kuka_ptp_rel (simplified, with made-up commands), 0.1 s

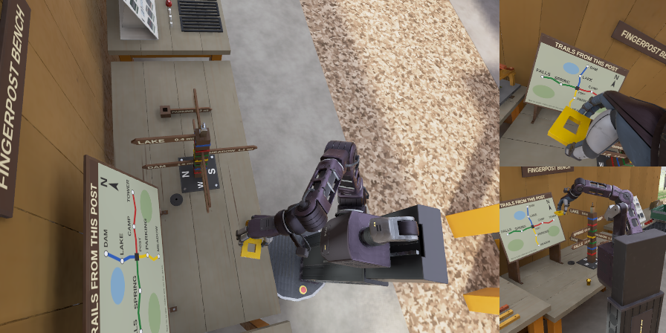R joints 145 10 -101 76 113 -72 72, 468 104 519, 3 30 -95, 100 3 4, 49, tips 12 8 105, 20 69 105, 5 69 105, -9 35 48, -18 34 44. Torso joints 542. Base. Camera 620 214 1303, -13 -39 -91, -97 -16 20

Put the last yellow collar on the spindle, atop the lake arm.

PTP_REL {A1 0.52, A2 -0.67, A3 -0.56, A4 -1.76, A5 1.09, A6 -0.28, A7 -1.24}
GRIP(33.7)
